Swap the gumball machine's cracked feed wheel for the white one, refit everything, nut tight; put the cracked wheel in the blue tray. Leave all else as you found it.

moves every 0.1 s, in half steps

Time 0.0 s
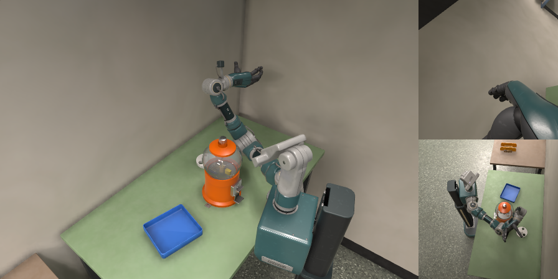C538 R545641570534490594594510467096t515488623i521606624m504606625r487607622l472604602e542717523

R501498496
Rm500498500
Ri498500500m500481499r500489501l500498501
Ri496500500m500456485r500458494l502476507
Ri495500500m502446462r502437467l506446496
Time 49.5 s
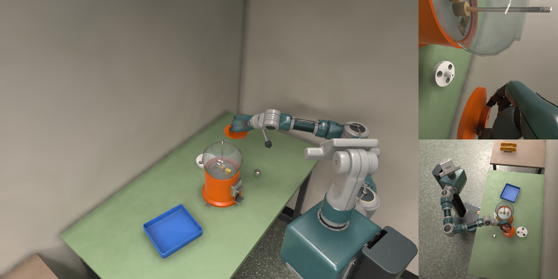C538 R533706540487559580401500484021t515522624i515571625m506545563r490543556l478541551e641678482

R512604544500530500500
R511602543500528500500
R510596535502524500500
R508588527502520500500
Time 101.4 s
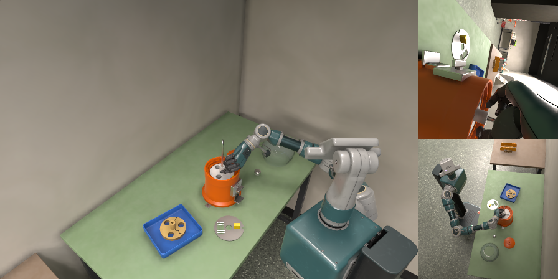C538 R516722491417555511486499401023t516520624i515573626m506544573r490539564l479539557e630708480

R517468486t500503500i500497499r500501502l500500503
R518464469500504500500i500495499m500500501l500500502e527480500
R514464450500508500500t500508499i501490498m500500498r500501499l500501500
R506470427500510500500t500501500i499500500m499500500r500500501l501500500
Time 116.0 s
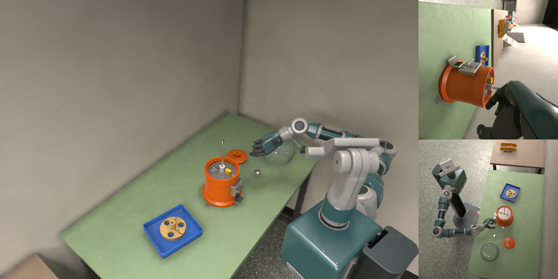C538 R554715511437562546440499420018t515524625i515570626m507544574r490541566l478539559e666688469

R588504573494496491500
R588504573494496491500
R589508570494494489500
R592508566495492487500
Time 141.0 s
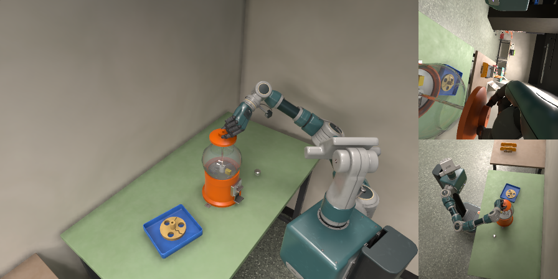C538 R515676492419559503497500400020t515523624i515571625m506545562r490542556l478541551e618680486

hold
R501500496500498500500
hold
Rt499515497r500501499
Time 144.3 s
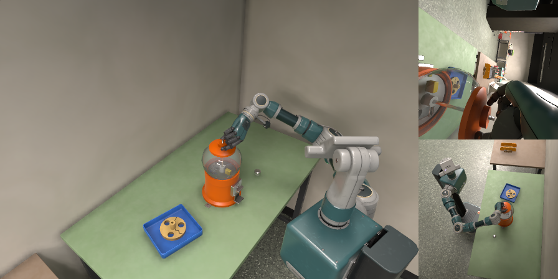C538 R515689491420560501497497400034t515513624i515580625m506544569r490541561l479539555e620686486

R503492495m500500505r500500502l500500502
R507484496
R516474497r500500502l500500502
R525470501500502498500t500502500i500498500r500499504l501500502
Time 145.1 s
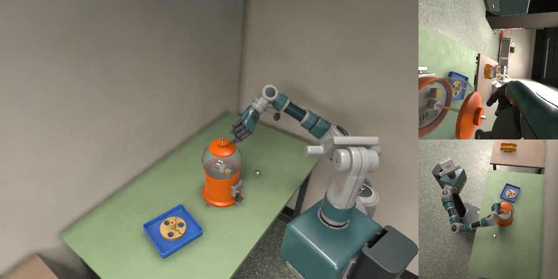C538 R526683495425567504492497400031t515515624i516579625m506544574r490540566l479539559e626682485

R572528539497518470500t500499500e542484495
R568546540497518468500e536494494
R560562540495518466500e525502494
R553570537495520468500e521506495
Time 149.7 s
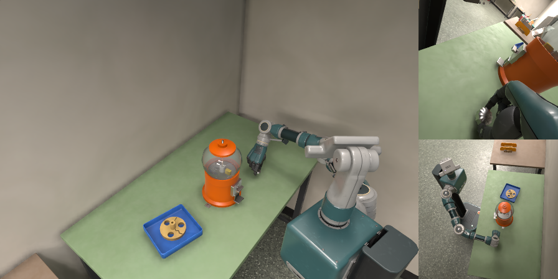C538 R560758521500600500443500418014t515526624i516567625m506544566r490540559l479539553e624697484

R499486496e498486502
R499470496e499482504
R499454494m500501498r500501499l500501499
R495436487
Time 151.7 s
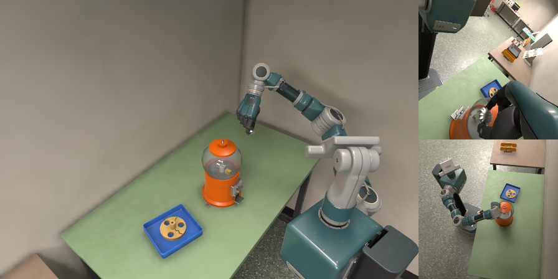C538 R539673493500600500453500412015t515526624i515567625m506545563r490542556l478542550e613661484

R398492492500496500500
R394502495500496500500
R404504492500496500500
R426500490
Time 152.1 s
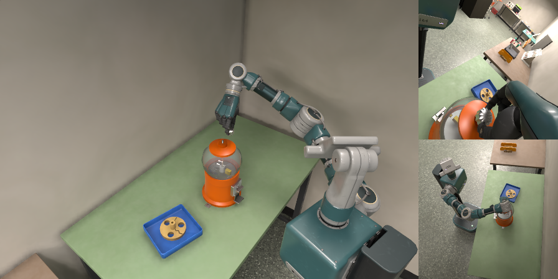C538 R521673492501600499455499411015t515526624i515567625m506545563r490542556l478542550e592658480

R450496488502498502500
R473496490
R489498494
hold
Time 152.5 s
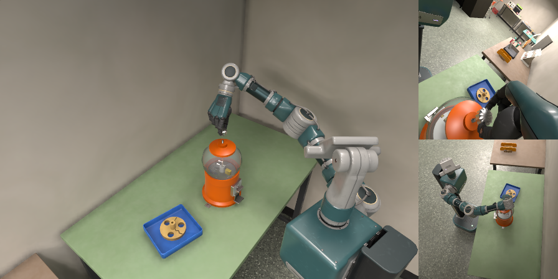C538 R514673491500600500456500410015t515526624i515567625m506545563r490542556l478542550e584656477

hold
hold
R499500494
R499506494
R499510494
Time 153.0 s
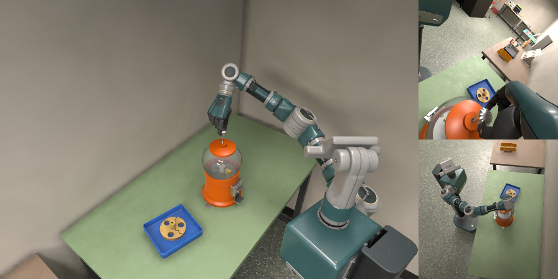C538 R513673491500600500456500410015t515526624i515567625m506545563r490542556l478542550e584657477

R501512494
R501510494e503500503
R501512494t500518495r500501500
R499510496
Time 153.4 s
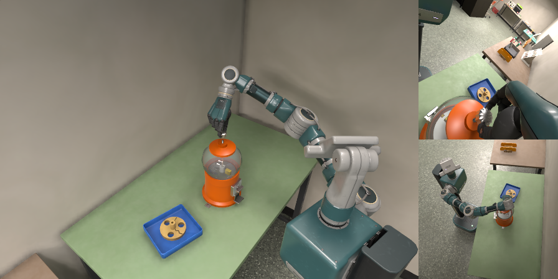C538 R513675491500600500456500410015t515526624i515567625m506545563r490543556l478542550e586657478

R499512496
R499512496
R499512496
R501510496
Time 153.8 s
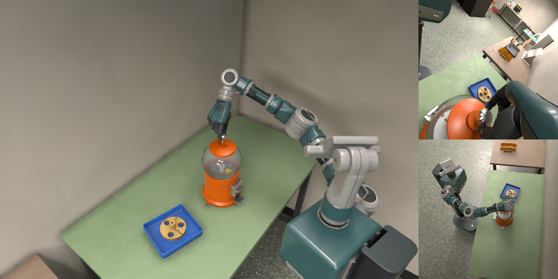C538 R513678491500600500456500410015t514526624i515567625m506545563r490543556l478542550e586659478

R501510496
R501512496
R499512496
R499512496
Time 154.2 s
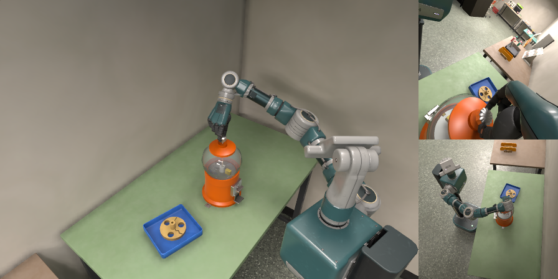C538 R513681491500600500455500410015t514526624i515567625m506545563r490543556l478542550e587661479

R499510496
R499510496t502518495
R499498496
hold
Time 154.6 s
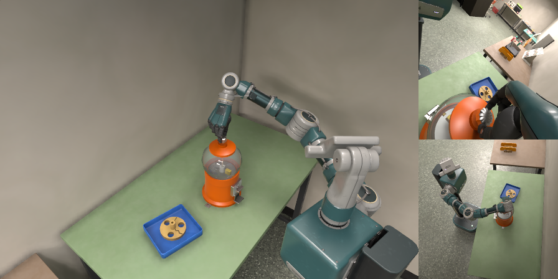C538 R513682491500600500455500410015t514526624i515567625m506545563r490543556l478542550e587661479

hold
hold
hold
hold
R499500496500520500500
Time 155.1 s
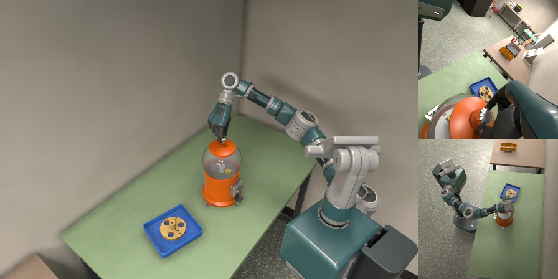C538 R513682491500600500455500411015t515526624i515567625m506545563r490543556l478542550e587661479

R499500496502544500500
R499500496502578502500
R499500496502602502500e601500521
R499500496500614502500
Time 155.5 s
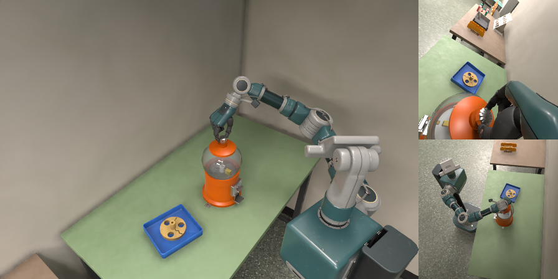C538 R513681491501600501414501450015t514526624i515567625m506545563r490543556l478542550e602662483

R499502494500616502500e588472501
R499502494500614502500t503520495i503483495
R499502494500610502500
R499502496500608502500e515446482
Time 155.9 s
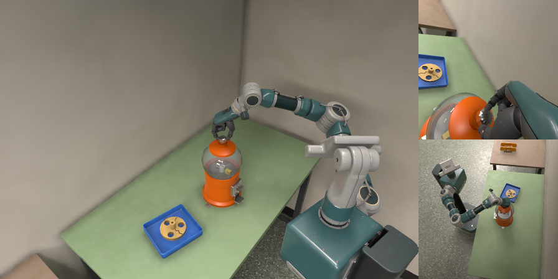C538 R513681491500600500403500526015t512526624i515567625m506545563r490543556l478542550e615655482

R499502496502606500500
R499502494502610500500t505519495
R497502497502614500500
R497502497502618500500e423444468
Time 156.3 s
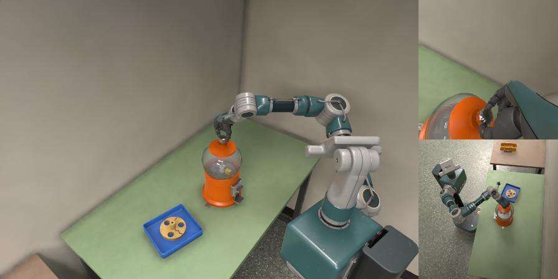C538 R513681491499600499448500586015t513526624i515567625m506545563r490543556l478542550e611644478

R497502497502620498500
R498502498502620498500t506519495
R498502498502618498500e394472454
R500502498502618498500e393470444
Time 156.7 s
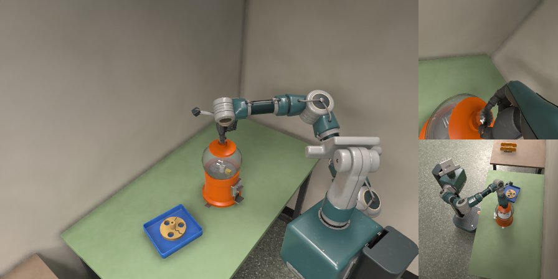C538 R513682491499600499528501596015t513526624i515567625m506545563r490543556l478542550e592636470

R500502498503620497500e394478437
R498500498502604498500
R498500498502580498500t506518495i502483495e429508465
R500502498500548498500t503508498i501491498e455502473
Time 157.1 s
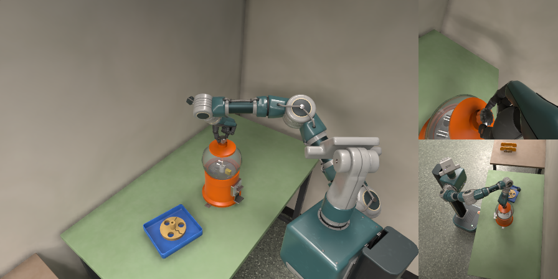C538 R513682491500600500580500560015t513526624i515567625m506545563r490543556l478542550e575634461

R499500496502522498500t501500500i501500500
R499500496500508500500t501499500i501501500
Rt500498500i500501500
R499500496t501498500i500501500
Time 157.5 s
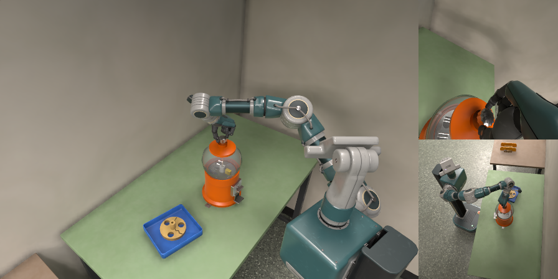C538 R513682491500600500584500555019t513524624i515569625m506545563r490543556l478542550e572633458

Rt501497500i500503500
Rt501495500i500506500m500499505r500499502l500499501
Rt501495500i500504500m500499506r500498506l501498505
Rt501497500m500500506r500499504l500498504
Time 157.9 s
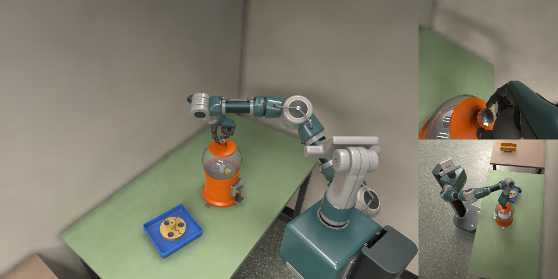C538 R513682491500600500584500555025t514519624i515574625m506544568r490541560l478540554e572633458

R501498496i500501500m500500506r500497504l501499505
Rm500500505r500498504l500499504
Rl501499504
Rm500500502l500500502
Rr500501502
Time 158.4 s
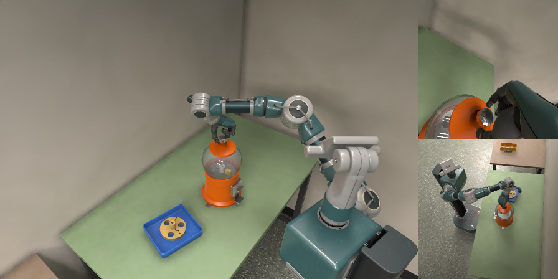C538 R513682491500600500584500555026t514518624i515575625m506544574r490539564l479539559e572633459

R499500496500494500500l500500501
R501500496500476498500
R501500496500452498500
R502498498500420500500e561474517
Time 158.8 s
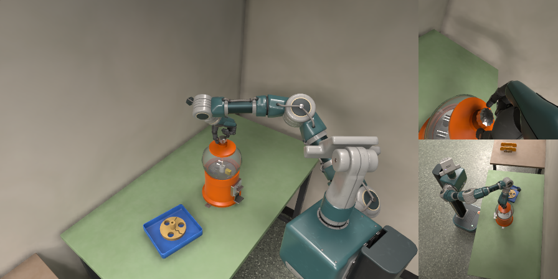C538 R513682491501600500574500568026t514518624i515575625m506544574r490540566l478539560e576632460

R502498498498396500500
R503500495498386500500e600486533
R501500496498384500500
R499500496498382500500
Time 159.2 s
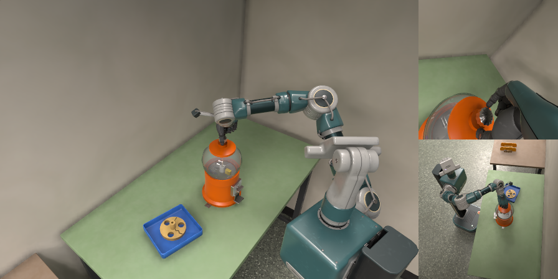C538 R513682491501600500507500600026t514518624i515575625m506544574r490540566l478539560e595629466

R497500495498382500500e600536545
R497502495498382500500
R497500495498384500500e577558540
R499500496498388500500
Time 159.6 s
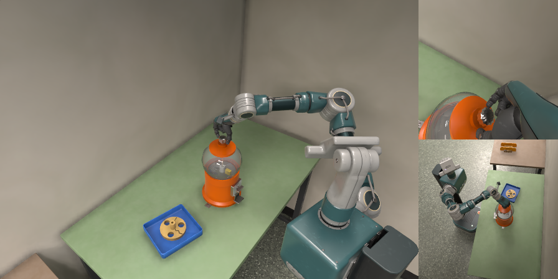C538 R513682490501600500431501572026t514518624i515575625m506544574r490540566l478539560e613637475

R498498498498392500500
R497498497498392500500e509590539
R498500498496392501500
R500502500496390501500
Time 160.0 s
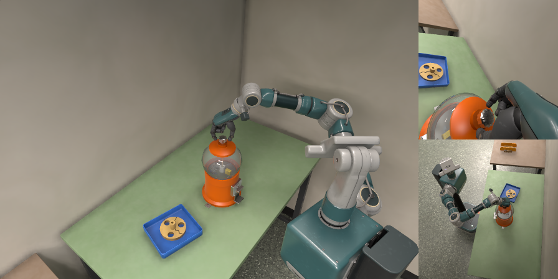C538 R513682490501600501400501505026t514518624i515575625m506544574r490540566l478539560e615653482

R500500498498386500500
R499498496498384500500
R497498495498384498500t501501500i500499500
R497500495498400498500t501506500i500494500
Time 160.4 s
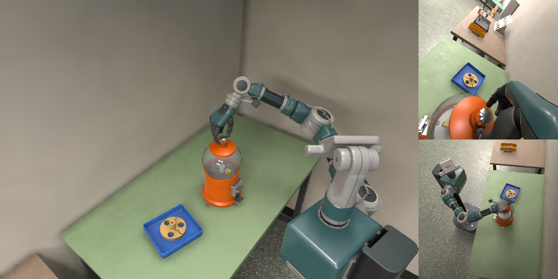C538 R513682491500600500426500432026t515518624i515575625m506544574r490540566l478539560e599661483

R499500494500424498500t501511500i500489500e413494476
R502498498502456498500t500504500i500496500
Rt500508498i501493498m500500497r500500498l501500498
R501500496502512500500t501515496i502487496r500500497
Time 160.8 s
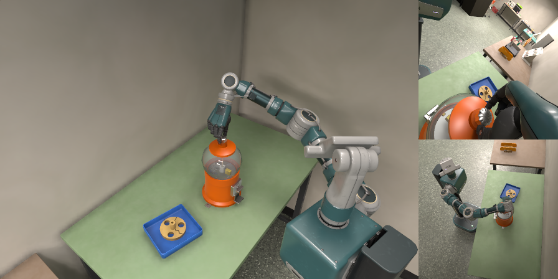C538 R513682491500600500455500410017t516524624i515568625m507544574r490540565l479539559e588660479

R501500496500534500500t501517495i502485495m500500497r500500497l501500497
R501500496500566500500t501520495i502483495m500500497r500500497
R501500494502594500500t503519495m500500497r500500497l501500497e594494518
R501500494502612502500m500500497r500500497
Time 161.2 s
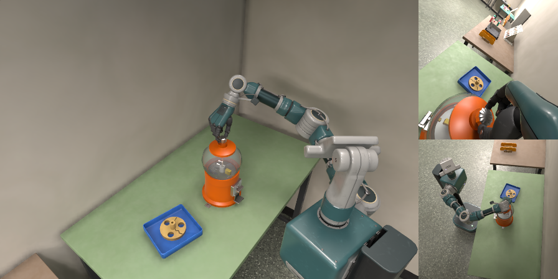C538 R513682491501600500423501436015t514525624i516567625m507544569r490540561l479539556e601660483

R501500494502618502500m500500497r500500497l500500498
R501502494500616502500m500500497r500501497l500500498e572460492
R498502492500610502500
R500502492502608502500t505518495m500500497r500501498l500501498
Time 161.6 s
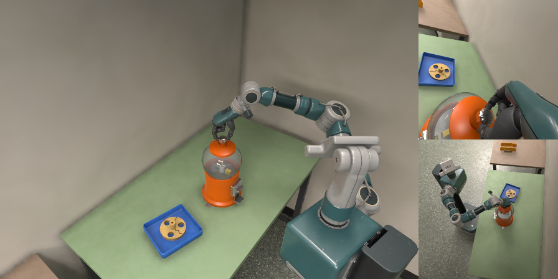C538 R513682491501600500401501511015t513526624i515567625m507544566r490541558l479539553e616653482

R498502492502608502500
R498502492502610500500e474438473
R499502494502612500500t506517496m500501499r499501499l500501499e450434468
R499502494502616500500
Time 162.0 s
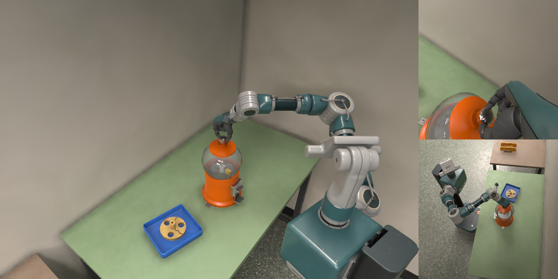C538 R513682491500600499435500576015t513527623i515568625m507544563r490541557l478540552e612640476

R499500494504618499500
R499500494503620497500t506517496r500502499l500501499e397462459
R499500496502620498500
R497500497502618500500
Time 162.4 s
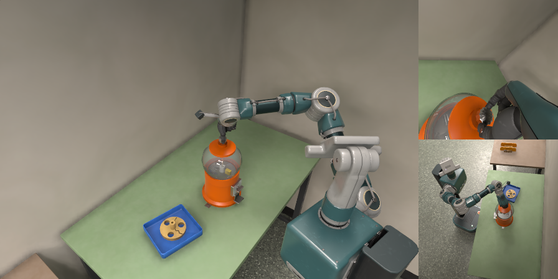C538 R513682490499600499512501599015t515527624i515568625m507545563r490543556l478542551e594633469

R497502497502618498500e392504458
R497500497503610497500e401500450
R497500497503586497500
R499498496502558500500t502510497i501488497e449508472
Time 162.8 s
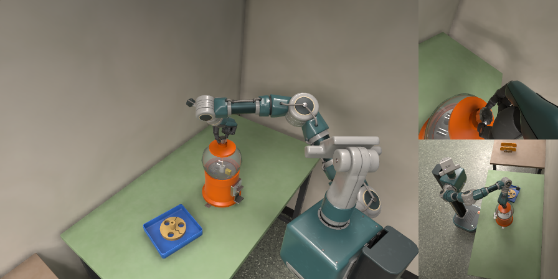C538 R513682490500600500575500566014t516527624i515569625m507545563r490543555l478542550e576633461

R500500498500530500500t500501500i500497500
R499500496500504498500t500499500i500501500
R499500496500474498500t501498500
R501500496500446498500t501498500i501501500e539478510
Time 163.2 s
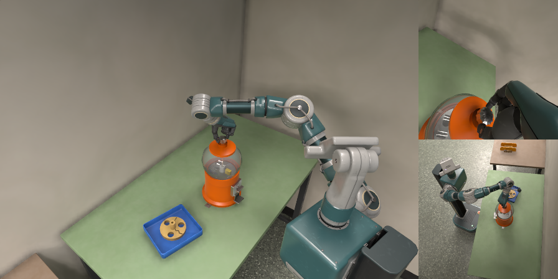C538 R513682490500600500579500561018t516525624i515571625m507545563r490543555l478542550e574633459

R502498498500414500500t500497500i501501500
R501498496500394500500t500495500i501504500m500499503r500498502l501499502e588476528
R501500496498384500500t500495500i500504500m500499507r500499504l500499503
R501500496498384498500t499496500m500498507r500498507l501498506e603506539
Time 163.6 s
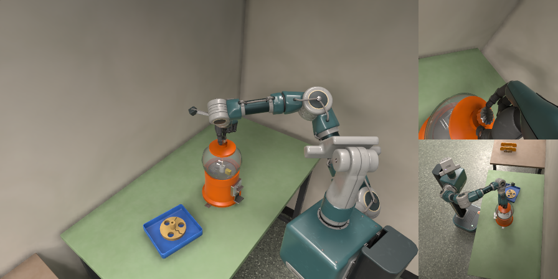C538 R513682490500600500523500597024t516520624i516574626m507544566r490542558l478541552e591628465

R500498498498384500500m500500506l500499504
R499498496498382500500m500500504r500500504l500500502e600538544
R499500496498382500500m500501503r500500502l500500502
R499500496498384500500r500500502
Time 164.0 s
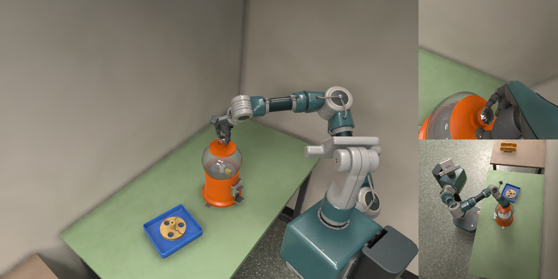C538 R513682490501600500444501583026t515519624i515575626m507543573r490541563l478540557e610635473

R498500498498388500500r500500502e553566537
R498500498498392500500r500500502l501500502
R497498497498394500500r500499501e502590538
R498500498496394501500r500499501
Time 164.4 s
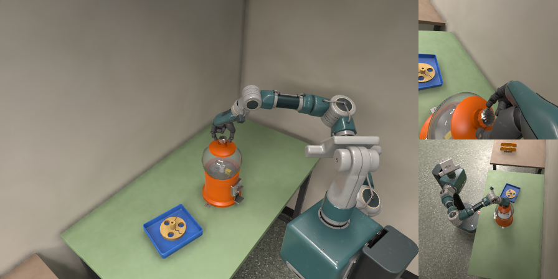C538 R513682490501600501402501520026t515518624i515575626m507544574r490541566l479540559e617649480

R498502502496392501500l500499501
R498500498498390500500
R499498496498386498500
R499498496498384498500t500501501i500498500
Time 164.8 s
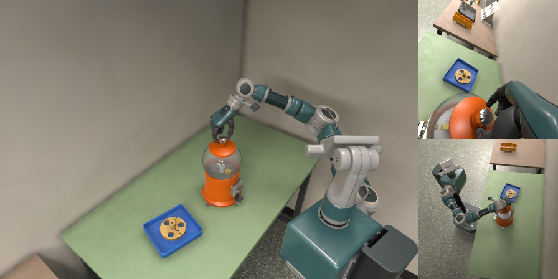C538 R513682491500600501415500447026t515518624i515575626m507544574r490540566l479539560e604661483

R499498496498402498500t500507501i500492500e397502480
R499500496500428498500t500511500i500489500
R502498498502460498500t500506499i500495499r500500499l500500499
Rt501510497i501492497m500500498r500500497l501500498
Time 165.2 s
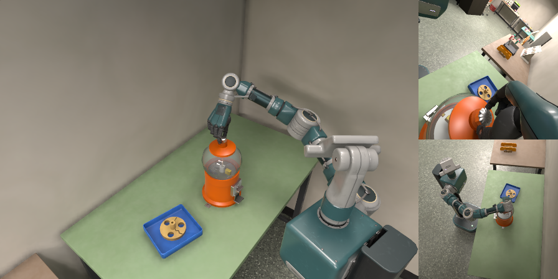C538 R513682491500600500454500411018t516523625i515568626m507544574r490540566l478539560e588661480

R501498496500496500500t501517495i502485495m500500497l501500497
Rt501518495i503483495m500500497r500500497
Rt501519495i503482495m500500497r500500497l501500497
Rm500500497r500500497
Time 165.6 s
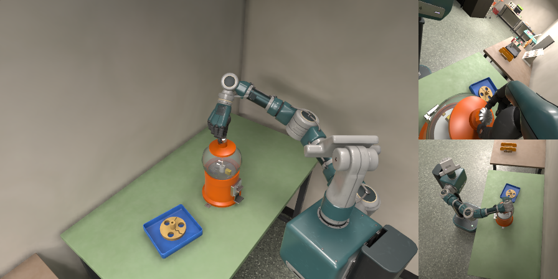C538 R513682491500600499456499410015t516525624i516567625m507544570r490540562l479539556e588661480

R501498494502502498500m500500497r500500497l501501498
R501498496m500500497r500500497l500500498
R501498496502518500500
R501498496502538500500m500500497r500501498l500500498
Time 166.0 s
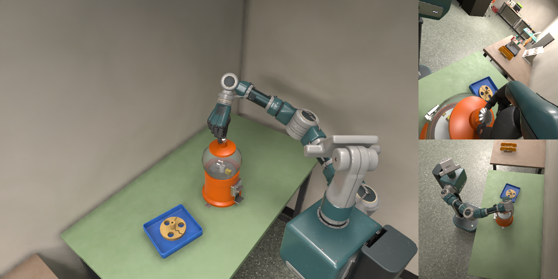C538 R513682491501600500452500412016t515525624i517566625m507544566r490540559l479539554e589661480

R501500496502568502500e574500519
R501500494502596502500
R501500494500614502500t504520495i501483495m500501498r499501499l500501499
R501500494500618502500e590472501
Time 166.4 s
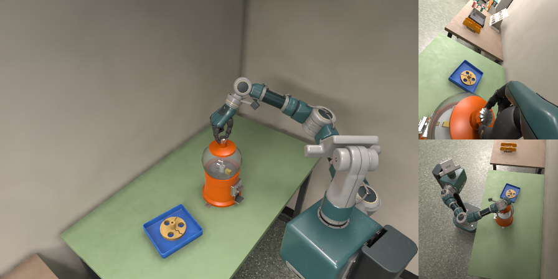C538 R513682491501600501411501455015t512525624i516566625m507544564r490541558l479540552e607660483

R501500494500614502500
R500500492502610502500t506519495r500501499l500501499
R498502492502608502500e520444479
R498502492502608502500e496436474
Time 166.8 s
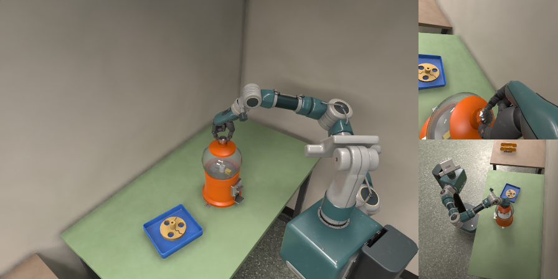C538 R513682491500600500405500531015t513526624i515567625m507545563r490542556l478541551e617650481

R500502492502610500500e472438473
R499502494502614500500e446440471
R499500494502616500500
R499500494504618499500
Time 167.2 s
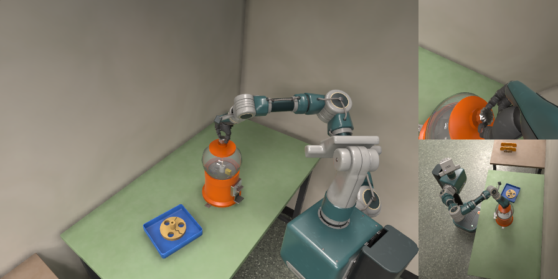C538 R513682491499600499454500589015t515527624i515568625m507545563r490542556l478541551e608638475

R497500495503620497500e397464459
R497500495502620498500
R497500495502618500500e392492458
R499500496502618500500e394498454
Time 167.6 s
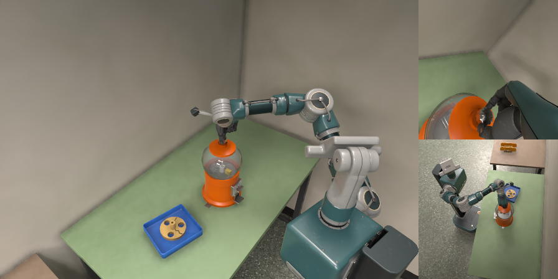C538 R513682490499600500534501594015t515527624i515568625m507545563r490542556l478541551e588633467

R499498496503608497500e403502452
R497498497502584498500
R497498497502554500500t501510498i502489497e452510476
R499498496500526500500t500501500i500499500
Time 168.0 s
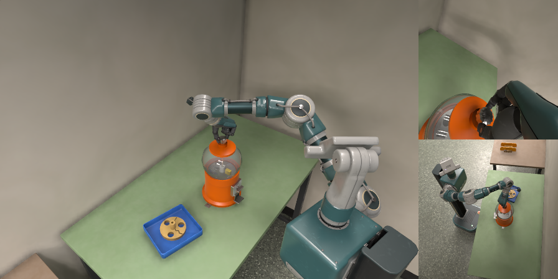C538 R513682490500600500581500559015t515527624i515568625m507545563r490542556l478541551e574634459

R499498496500500500500t501499500i500501500
R499500496500474498500t501498500i500501500
R501500496500444498500t501498500i500501500e541480509
R501500496500412498500t500497500i500502500
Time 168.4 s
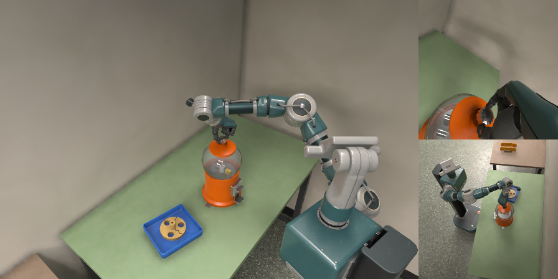C538 R513683490501600500571499570019t516524624i515571626m507545563r490542556l478541551e577631460

R502498498498392500500t500494500i500505500m500499504r500499502l500499502e590478529
R502498498498384500500m500499506r500499506l500498505
R499500496498382500500m500500506l500499504
R499500496498382500500t499498500m499500506e604524545
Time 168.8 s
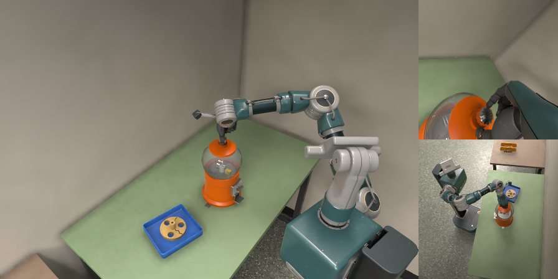C538 R513682490501600500500500600026t516519624i515576626m507544568r490541561l478539555e596629467

R499500496498384498500m499499505r500500502l501500502
R499500496498384500500i500499500m500499504r500500502
R497500497498384500500m500500502r500500502e573564541
R498500498498388500500r500500502l500500502
